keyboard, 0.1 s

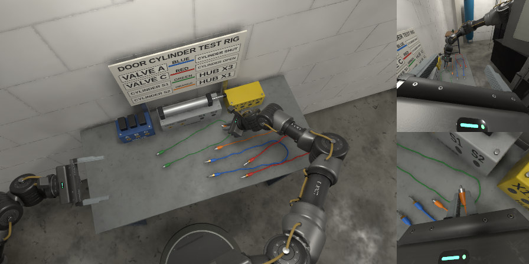R 114 1121 441, -48 85 20, 38 0 93, 13. L -300 770 138, 98 10 18, 15 30 -94, 110. Base. Camera 2052, -1 94 35, 100 1 0

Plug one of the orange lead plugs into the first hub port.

R> d5 f1 w3 e4 x13
